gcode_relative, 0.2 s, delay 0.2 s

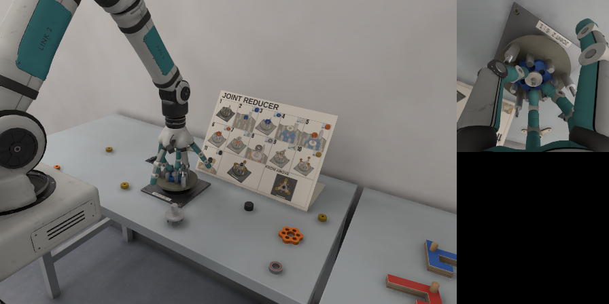R 522 -10 69, 0 -1 -100, 41 91 -1, 31, tips 0 -24 145, 91 -30 144, 13 20 144, -12 19 144, -98 -31 141. Base. Camera -175 -571 565, 79 43 -43, 50 -86 5

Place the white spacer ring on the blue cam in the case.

G91 G1 X0.9 Y-0.1 Z7.9 A0.0 B0.0 C0.0 S36.9
M100 (middle) 0.7 0.5 1.1
